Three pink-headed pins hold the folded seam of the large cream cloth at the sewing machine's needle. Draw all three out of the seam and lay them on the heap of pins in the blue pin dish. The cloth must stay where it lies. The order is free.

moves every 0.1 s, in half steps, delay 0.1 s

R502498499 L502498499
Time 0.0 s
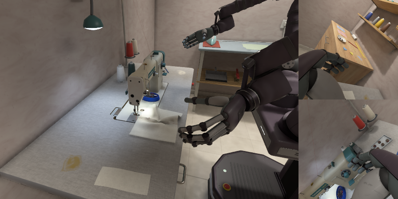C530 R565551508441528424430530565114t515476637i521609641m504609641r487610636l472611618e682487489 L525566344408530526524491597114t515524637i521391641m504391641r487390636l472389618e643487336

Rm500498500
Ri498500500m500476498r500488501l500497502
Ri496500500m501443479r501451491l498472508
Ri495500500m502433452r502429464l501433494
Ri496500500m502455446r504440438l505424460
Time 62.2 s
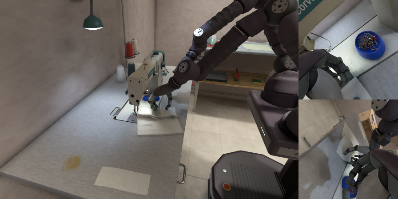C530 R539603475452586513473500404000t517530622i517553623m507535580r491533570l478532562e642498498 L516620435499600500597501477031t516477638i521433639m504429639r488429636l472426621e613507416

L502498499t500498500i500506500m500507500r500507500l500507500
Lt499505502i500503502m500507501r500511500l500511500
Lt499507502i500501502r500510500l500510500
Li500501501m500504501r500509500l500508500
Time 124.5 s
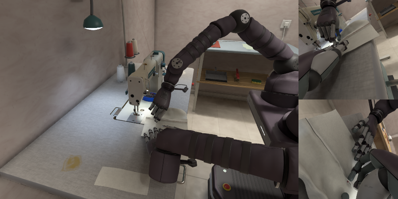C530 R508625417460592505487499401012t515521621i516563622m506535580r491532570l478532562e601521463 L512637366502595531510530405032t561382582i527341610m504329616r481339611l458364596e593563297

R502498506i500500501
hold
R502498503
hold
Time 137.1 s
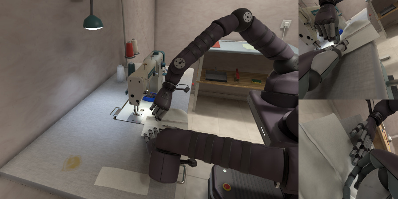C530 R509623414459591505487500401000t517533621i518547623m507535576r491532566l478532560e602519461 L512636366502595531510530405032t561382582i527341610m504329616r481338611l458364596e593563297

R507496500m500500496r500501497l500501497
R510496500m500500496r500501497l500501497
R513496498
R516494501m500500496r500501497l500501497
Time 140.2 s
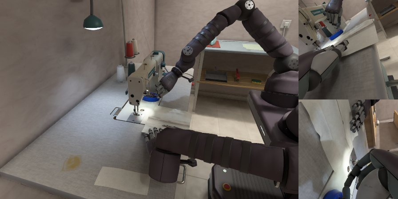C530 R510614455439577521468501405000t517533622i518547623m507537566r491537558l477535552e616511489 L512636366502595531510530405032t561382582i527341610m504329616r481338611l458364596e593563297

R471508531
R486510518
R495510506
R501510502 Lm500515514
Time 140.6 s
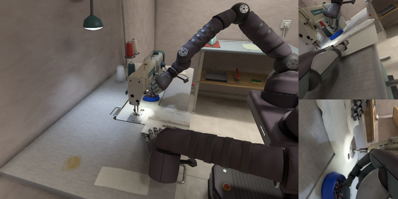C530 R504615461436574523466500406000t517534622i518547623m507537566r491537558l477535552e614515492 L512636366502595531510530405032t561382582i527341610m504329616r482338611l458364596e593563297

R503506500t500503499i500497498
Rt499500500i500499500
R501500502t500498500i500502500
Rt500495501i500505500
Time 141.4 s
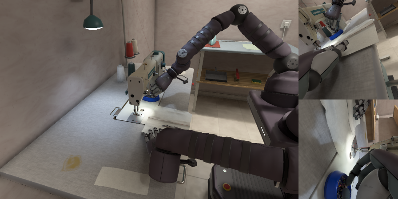C530 R504617462436574523466500406000t517530622i517553623m507536569r491535561l477534555e613516493 L512636366502595531510530405032t561382582i527341610m504329616r482338611l458364596e593563297

Rm500500503r500498506
Rm499500503r500498505 Lm500515515
Rm499500503l500500501
hold
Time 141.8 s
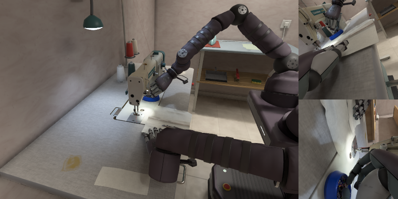C530 R504617462436574523466500406000t517530622i517554623m507535576r491533569l478532562e613516493 L512636366502595531510530405032t561382582i527341610m504329616r482338611l458364596e593563297

Rl500500501
hold
R503496500 Lm499515515
R507488500 L502506499
R518478497 L500506500
R545470490498500497500 L497506500490498497500m499515514
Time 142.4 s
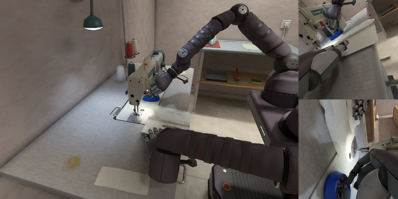C530 R504616461436574523466500406000t517530622i517555623m506534579r491532570l478532563e614516493 L512636366502595531510530405032t561382582i527341610m504329616r482338611l458364596e593563297

R573466484497498492500t499497500i499502500 L493506500m499514514
R594462486495494486500 L487506499490496497500
R601460493494492482500t499494500i499505499 L484508499492496499500m497514513
R595454508493492478500t499494500i499505499e569442489 L483508500492494499500m496513512
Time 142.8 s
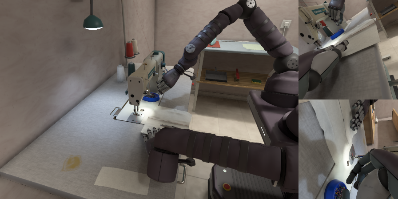C530 R516611459439577521467500405003t516528622i516556624m506535579r491532570l478532563e621509493 L511636366502595531511530405031t561382582i527341610m507330617r482338611l458364596e592564297

R586450519492492476500e567446486 L483508500492494499500m495513512
R569452524492492479500t499495500i499505500e558456488 L482508499
R554458523493494483500t500496500e545470494 L482508499490494497500m494513512
R535474517496496488500 L483508500490494497500
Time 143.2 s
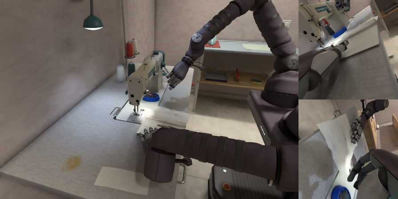C530 R531603462449585515472500404014t515521622i515564623m506535580r491532570l478532563e634499492 L507636366501595531513530406031t561382582i527341610m506330617r482338611l458364596e591564299

L484508499
L489508498m495512512
L492508499492496499500
hold
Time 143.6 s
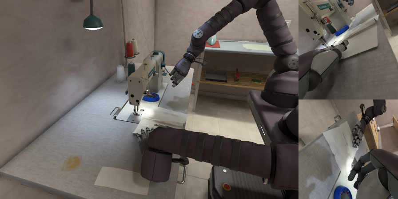C530 R533601463451586514473500404015t516519622i515565623m506535580r491532570l478532563e636497491 L505636366500595530514530406032t561382582i527341610m504330616r482338611l458364596e589565300

hold
hold
L502508499492498496500
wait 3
Lm497513512
hold
R502500499
hold
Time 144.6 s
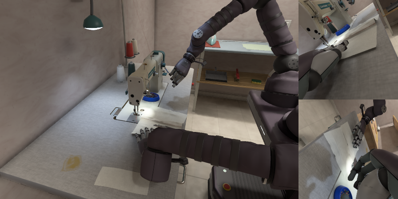C530 R533601463451586514473500404015t516519622i515565623m506535580r491532570l478532563e636497491 L504636366500595531515530406032t561382582i527341610m504330616r482338611l458364596e589565300

Lm498512513
hold
R501498502
L502506499m498512512
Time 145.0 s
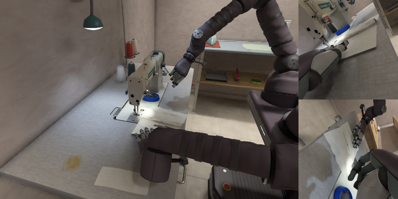C530 R533601462451586514473500404015t516519622i515565623m506535580r491532570l478532563e636498491 L504636366500595531515530406032t561382582i527341610m504329616r482338611l458364596e589565300

R501498502 Lm498511511
R499502491499500498500
R493508473 Lm498512511
R486518446498500497500
R477530420498500494500
R471536402497500492500 Lm498512512
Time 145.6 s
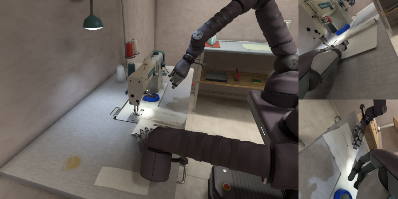C530 R532603459452587513473500404015t516519622i515565623m506535580r491532570l478532563e633498490 L504636366500595530515530406032t561382582i527341610m504329616r482338611l458364596e589565300

R468540392499498491500
R467542390497498492500
R468546392498500494500
R471552402498500494500
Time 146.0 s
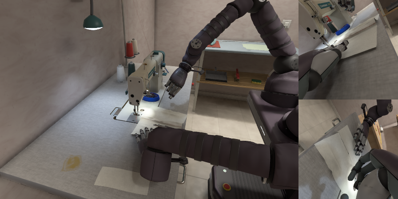C530 R527610442457589512474500404015t516519622i515565623m506535580r491532570l478532563e623502480 L504636366500595530515530406032t561382582i527341610m504329616r482338611l458364596e589565300

R476558416
R483556436 Lm498513513
R490546455
R496530474498500501500
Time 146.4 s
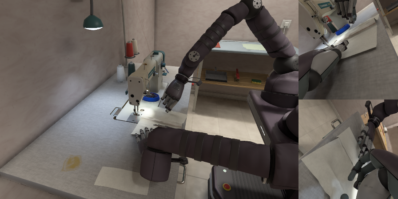C530 R522619426460591511474500404015t516519622i515565623m506535580r491532570l478532563e613508470 L504636366500595530515530406032t561382582i527341610m504329616r482338611l458364596e589564300

hold
hold
hold
hold
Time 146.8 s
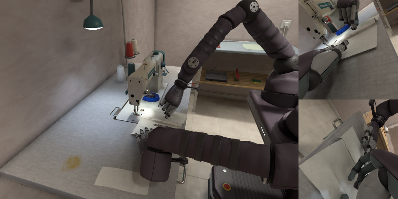C530 R522623423459591511474500404015t516519622i515565623m506535580r491532570l478532563e610510468 L504636366500595530515530406032t561382582i527341610m504329616r482338611l458364596e589564300

Lm497513513
R501500502
R501502502
R501504502 Lm498513514
R501506502
R501506502
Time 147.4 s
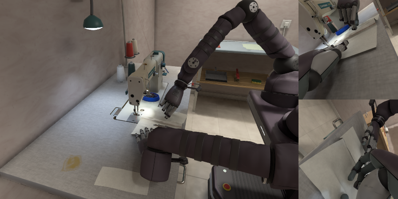C530 R522624423459591511474500404015t516519622i515565623m506535580r491532570l478532563e610511469 L504636366500595530515530406032t561382582i527341610m504329616r482338611l458364596e589565300

R501506502 Lm497512512
R501506502
hold
R503506500
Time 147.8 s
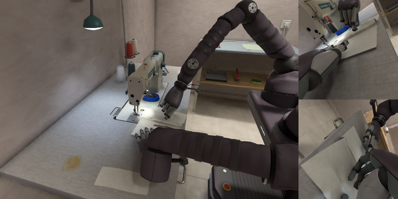C530 R521625423459591511474500404015t515519621i515564623m506535580r491532570l478532563e609511469 L504636366500595530515530406032t561382582i527341610m504329617r482338611l458364596e589565300

R501498502 L501498502500500500500m498512511
hold
Lm498512511
R503498500 Lm499509508
Lm499508507
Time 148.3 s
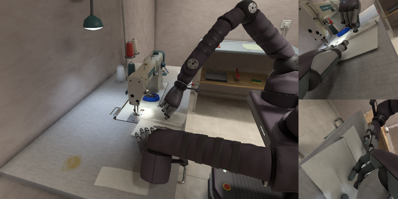C530 R521625423460591511474500404015t515519621i515565623m506535580r491532570l478532563e609511469 L504636367499594533515532407030t561382582i527341610m503333620r482338611l458364596e590566300

Lm499507506
R501498502 Lm500506506
R498498504500496500500 Lm500505505
R494498509500492500500 Lm500504505
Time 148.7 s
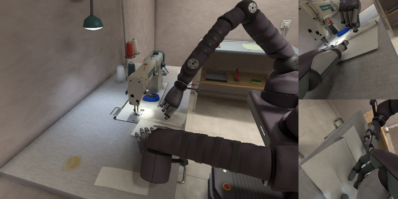C530 R521625423459591511474500404015t515519622i515565623m506535580r491532570l478532563e609511469 L504636367499595532515532406030t561382582i527341610m503333620r482338611l458364596e590565300

R489498513500488500500 Lm500504504
R488498514500486500500 Lm500504504
R486498515500484500500 Lm500503504
R488498514500486500500 Lm501503503
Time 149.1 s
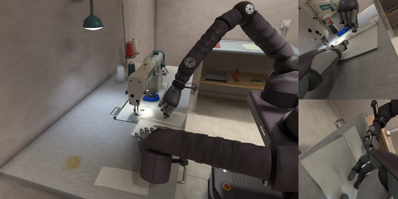C530 R520625425459591508480500402015t515519622i515565623m506535580r491532570l478532563e608513471 L504636366500595532515532406030t561382582i527341610m503332619r482338611l458364596e590565300

Lm501503503
Lm501503503
L503500500m501502502
hold
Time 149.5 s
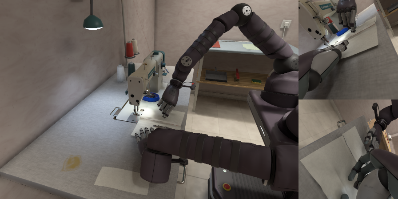C530 R518624426459591506485500401015t515519622i515565623m506535580r491532570l478532563e607515474 L504636366500595532516531406031t561382582i527341610m504331618r482338611l458364596e590565300

hold
R503496500 L503496500m501502502
R503490500 L501490502
R503484500 L501486502m501501502
R503476500 L501480502
R507464500 L501474502m500499499
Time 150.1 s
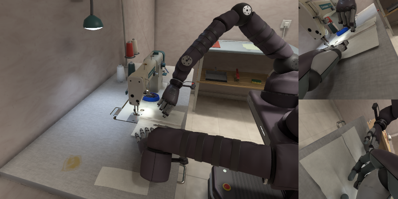C530 R518624426459591506485500401015t515519622i515565623m506535580r491532570l478532563e608514474 L504635366500595531516531406031t561382582i527341610m505332619r482338611l458364596e589564300

R514450502t500499500i500501500 L503466500m499498498
R533434515500502503500 L503452500m499498497
R551426532500504503500t500496500i500504500 L504440495
R569430554501506504500 L506436481
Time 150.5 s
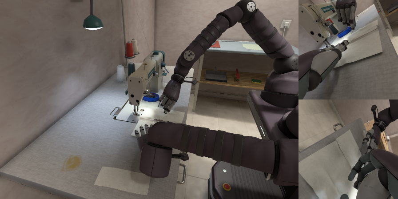C530 R520616426458591506485500401016t515519622i515565623m506535580r491532570l478532563e612510474 L504631366500595531515530406032t561382582i527341610m504330617r482338611l458364596e590561300

R576440571501508504500t500497500i500505500 L510444463
R582450579501510504500t500497500 L511454447
R583454583501512504500t498496501i500504500 L511460440
R579456578501510504500 L512464442
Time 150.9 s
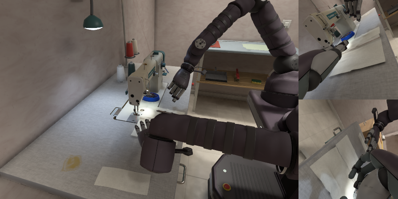C530 R531606436456589508481499402023t515515622i515570623m506535580r491532570l478532563e626500481 L505621361500595530515530406032t561382582i527341610m504329616r482338611l458364596e593556298

R576458573501510502500t500496501i500503501 L510470446
R565466562501508502500 L510476456
R551472549 L506480468
R532484531 L505488479
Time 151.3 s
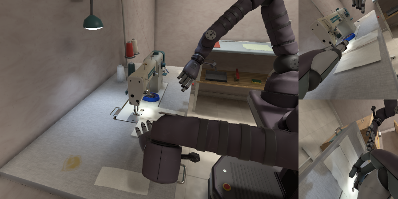C530 R544599449455588511475499403030t515510623i515574624m506535580r491532570l478532563e642493487 L507616352500595531515530406032t561382582i527341610m504329616r482338611l458364596e596554296

R517490517500502500500
hold
R502498503
hold
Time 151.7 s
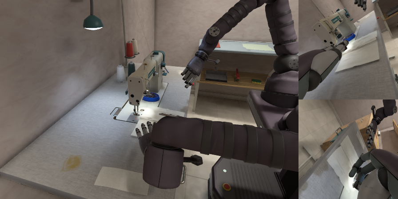C530 R548597453454588512474499404030t515509623i515574624m506535580r491532570l478532563e647492489 L507615349500595531515530406032t561382582i527341610m504329616r482338611l458364596e597553296

hold
hold
hold
hold
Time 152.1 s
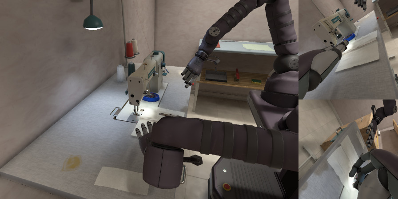C530 R547597453455588512473500404030t515509623i515574624m506535580r491532570l478532563e647492489 L507615349500595531515530406032t561382582i527341610m504329616r482338611l458364596e597553296

hold
hold
hold
hold
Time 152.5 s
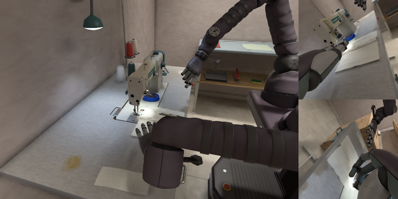C530 R547597453455588512473500404030t515509623i515574624m506535580r491532570l478532563e647492489 L507615349500595531515530406032t561382582i527341610m504329616r482338611l458364596e597553296

done
